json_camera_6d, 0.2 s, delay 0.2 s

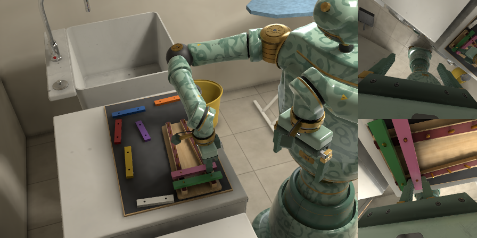R 93 147 1317, 14 72 67, -24 -63 73, 22. L 275 98 955, 6 74 67, -62 -50 60, 110. Base. Camera 1056, -6 -74 -67
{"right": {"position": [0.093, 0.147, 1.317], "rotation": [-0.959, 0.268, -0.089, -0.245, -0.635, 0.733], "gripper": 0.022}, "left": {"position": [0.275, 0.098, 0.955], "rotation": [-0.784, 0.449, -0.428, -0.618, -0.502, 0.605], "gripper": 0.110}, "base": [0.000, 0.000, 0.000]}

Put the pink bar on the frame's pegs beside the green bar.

{"right": {"position": [0.093, 0.149, 1.319], "rotation": [-0.960, 0.267, -0.089, -0.244, -0.635, 0.733], "gripper": 0.000}, "left": {"position": [0.275, 0.098, 0.955], "rotation": [-0.784, 0.449, -0.429, -0.618, -0.502, 0.605], "gripper": 0.110}, "base": [0.000, 0.000, 0.001]}
